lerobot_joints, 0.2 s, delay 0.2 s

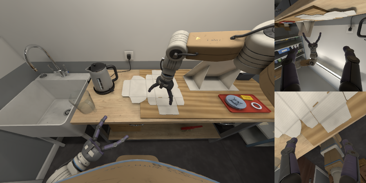R joints 105 9 -111 78 -73 19 -72, 441 -135 159, 0 4 -100, -64 -77 -3, 126, tips 0 -74 146, 0 74 147. L joints -15 49 -72 130 40 9 -84, 255 109 156, 78 -63 0, 63 78 0, 126, tips 0 75 146, 0 -74 147. Torso joints 626. Base. Head 0 48. Camera 94 1 593, 67 0 -75, 0 -100 0
{"right_j1.pos": 104.6, "right_j2.pos": 9.4, "right_j3.pos": -110.6, "right_j4.pos": 77.6, "right_j5.pos": -72.7, "right_j6.pos": 18.5, "right_j7.pos": -71.5, "right_grip.pos": 100, "right_thumb_x.pos": 0.0, "right_thumb_y.pos": -74.4, "right_thumb_z.pos": 146.1, "right_index_x.pos": 0.0, "right_index_y.pos": 73.6, "right_index_z.pos": 146.7, "left_j1.pos": -14.5, "left_j2.pos": 49.3, "left_j3.pos": -71.7, "left_j4.pos": 129.9, "left_j5.pos": 39.9, "left_j6.pos": 8.9, "left_j7.pos": -83.5, "left_grip.pos": 100, "left_thumb_x.pos": 0.0, "left_thumb_y.pos": 74.6, "left_thumb_z.pos": 146.0, "left_index_x.pos": 0.0, "left_index_y.pos": -74.0, "left_index_z.pos": 146.6, "t1.pos": 625.6, "forward.pos": 0.0, "left.pos": 0.0, "turn_left.pos": 0.0, "pan.pos": 0.1, "tilt.pos": 48.1}

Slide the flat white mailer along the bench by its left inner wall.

{"right_j1.pos": 102.3, "right_j2.pos": 14.1, "right_j3.pos": -113.7, "right_j4.pos": 76.2, "right_j5.pos": -71.3, "right_j6.pos": 16.6, "right_j7.pos": -102.4, "right_grip.pos": 100, "right_thumb_x.pos": 0.0, "right_thumb_y.pos": -74.4, "right_thumb_z.pos": 146.1, "right_index_x.pos": 0.0, "right_index_y.pos": 73.6, "right_index_z.pos": 146.8, "left_j1.pos": -14.5, "left_j2.pos": 49.2, "left_j3.pos": -71.7, "left_j4.pos": 129.8, "left_j5.pos": 39.9, "left_j6.pos": 9.0, "left_j7.pos": -83.5, "left_grip.pos": 100, "left_thumb_x.pos": 0.0, "left_thumb_y.pos": 74.6, "left_thumb_z.pos": 146.0, "left_index_x.pos": 0.0, "left_index_y.pos": -74.1, "left_index_z.pos": 146.5, "t1.pos": 625.9, "forward.pos": 0.0, "left.pos": 0.2, "turn_left.pos": 0.0, "pan.pos": 0.2, "tilt.pos": 48.0}
